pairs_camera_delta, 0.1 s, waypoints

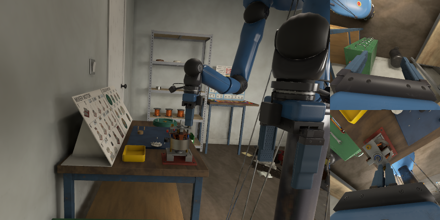R 99 53 863, -6 98 16, 34 -13 93, 9. L 210 102 376, -6 98 16, 7 17 -98, 94. Base. Camera 350, 6 -98 -16

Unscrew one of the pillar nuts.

R: position x=+0 y=+1 z=+0 rotation rx=+2.4 ry=-39.5 rz=-6.6 grip=-9 | L: position x=+0 y=+1 z=+0 | base forward=+0 left=+1 turn_left=+0.0
